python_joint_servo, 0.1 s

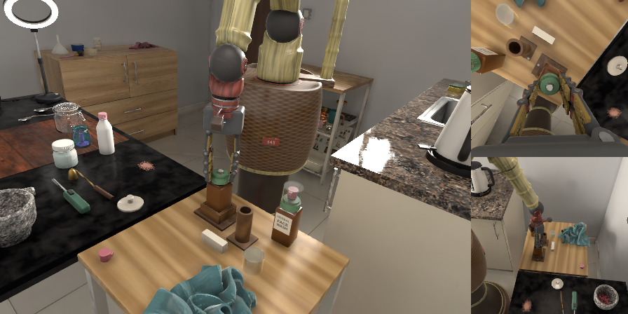R joints 16 28 22 106 0 23 167, 523 -137 139, 0 0 -100, -3 -100 0, 46. Torso joints 293. Base. Camera 1220 -60 553, -89 -5 -46, -10 99 8
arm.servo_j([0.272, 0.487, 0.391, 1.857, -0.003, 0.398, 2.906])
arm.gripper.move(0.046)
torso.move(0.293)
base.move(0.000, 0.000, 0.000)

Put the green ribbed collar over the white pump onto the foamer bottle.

arm.servo_j([0.272, 0.487, 0.392, 1.859, -0.002, 0.397, 2.906])
arm.gripper.move(0.058)
